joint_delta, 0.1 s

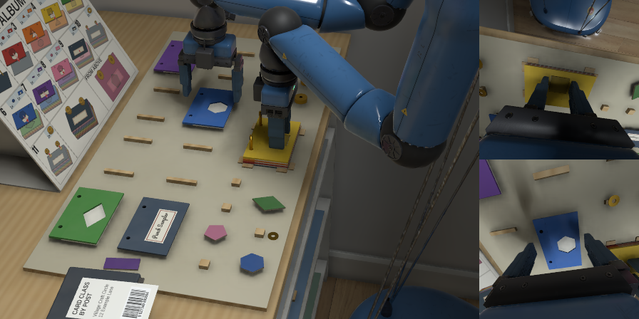R joints -12 20 82 0 -102 -80, 545 -116 50, 0 0 -100, -100 -3 0, 94. L joints -38 5 100 0 -105 39, 383 -18 39, 0 0 -100, -2 100 0, 41. Torso joints 730. Base. Camera 105 1167 918, 23 -76 -61, -96 -27 -2

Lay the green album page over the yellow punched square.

L500501505500494500500 B500500500
